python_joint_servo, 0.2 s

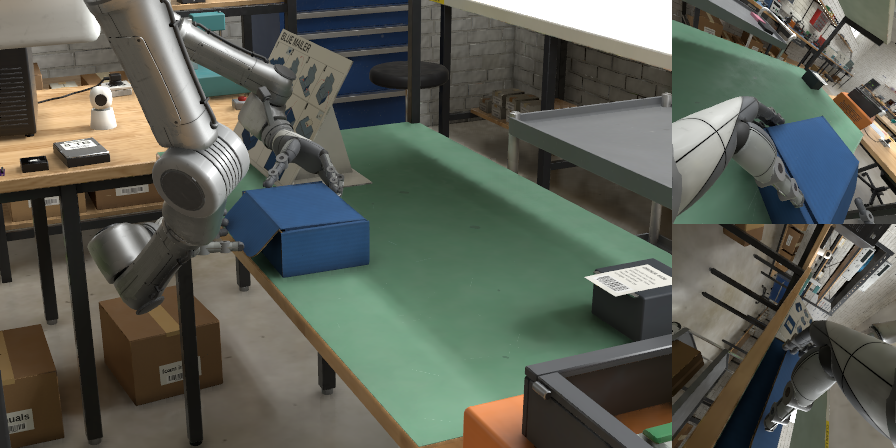R joints 26 -1 -119 57 -66 -75 48, 352 155 818, 99 -6 -14, 6 100 0, 104, tips 9 -10 133, 25 110 136, 7 112 135, -12 113 131. L joints 29 47 -52 61 141 -56 -26, 523 247 864, -45 -80 -40, -89 41 18, 104, tips 9 10 133, 25 -113 134, 7 -114 135, -12 -113 132. Torso joints 925. Base. Camera -109 -1514 1477, 35 87 -35, 93 -37 -2
right.servo_j([0.454, -0.014, -2.083, 0.988, -1.157, -1.307, 0.832])
right.gripper.move(0.104)
right.move_thumb(0.009, -0.010, 0.133)
right.move_index(0.025, 0.110, 0.136)
right.move_middle(0.007, 0.112, 0.135)
right.move_ring(-0.012, 0.113, 0.131)
left.servo_j([0.509, 0.812, -0.911, 1.060, 2.460, -0.973, -0.459])
left.gripper.move(0.104)
left.move_thumb(0.009, 0.010, 0.133)
left.move_index(0.025, -0.113, 0.134)
left.move_middle(0.007, -0.114, 0.135)
left.move_ring(-0.012, -0.113, 0.132)
torso.move(0.925)
base.move(0.000, 0.000, 0.000)

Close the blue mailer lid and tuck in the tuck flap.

right.servo_j([0.451, -0.017, -2.076, 0.982, -1.149, -1.311, 0.825])
right.move_index(0.025, 0.112, 0.135)
right.move_middle(0.007, 0.111, 0.136)
right.move_ring(-0.012, 0.112, 0.131)
left.servo_j([0.506, 0.810, -0.908, 1.058, 2.461, -0.973, -0.465])
left.move_thumb(0.009, 0.008, 0.134)
left.move_index(0.025, -0.112, 0.135)
left.move_middle(0.007, -0.113, 0.135)
